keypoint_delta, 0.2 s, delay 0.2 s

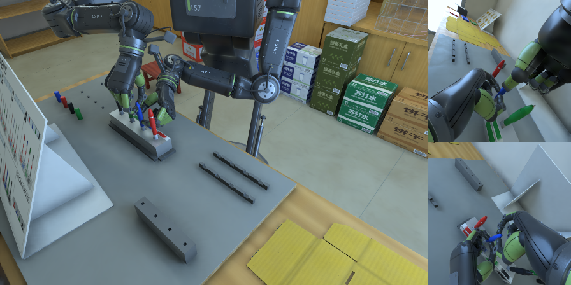R -218 419 615, 3 100 2, -42 3 -91, 1, tips 18 34 106, 23 55 108, 7 45 62, -10 43 55, -22 42 51. L -215 463 611, -70 39 -59, -64 0 77, 1, tips 18 -35 106, 19 -56 108, 7 -45 62, -11 -43 56, -22 -41 51. Base. Camera 1361, -2 66 75, 100 3 0

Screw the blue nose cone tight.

R501501500503500506497500493t499495500i501505500m500499501r500500500l501500500 L498500500503500497497500504t501489494i503512492m500500500r500500500l501500501 B500500500
